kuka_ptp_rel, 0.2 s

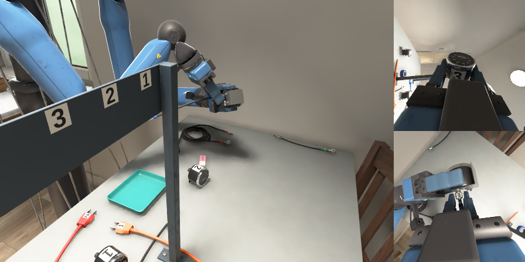R joints -34 18 120 -3 -103 -10, 516 65 275, 52 29 -81, 64 -76 14, 22. L joints 5 -3 98 111 -54 -9, 555 84 272, 62 -71 34, -22 25 94, 56. Torso joints 710. Base. Camera 702 -648 558, -29 83 -48, 94 34 2

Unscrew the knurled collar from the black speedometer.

R: PTP_REL {A1 9.25, A2 1.05, A3 -3.18, A4 22.69, A5 -0.44, A6 9.56}
L: PTP_REL {A1 0.01, A2 0.05, A3 -0.09, A4 0.01, A5 -0.02, A6 -0.01}
L: GRIP(46.6)
